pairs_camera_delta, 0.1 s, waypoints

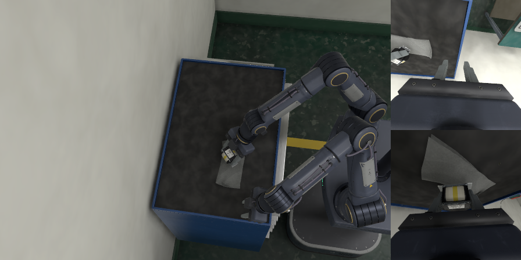R 131 102 1700, -38 59 72, 51 78 -37, 57. L 177 279 1534, -35 30 89, -13 92 -36, 39. Camera 1667, -8 -38 -92

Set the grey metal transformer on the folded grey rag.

R: position x=+12 y=+17 z=-9 rotation rx=+0.1 ry=+0.0 rz=+0.1 grip=-10 | L: position x=+0 y=+0 z=+0 rotation rx=-0.2 ry=+0.2 rz=+0.5
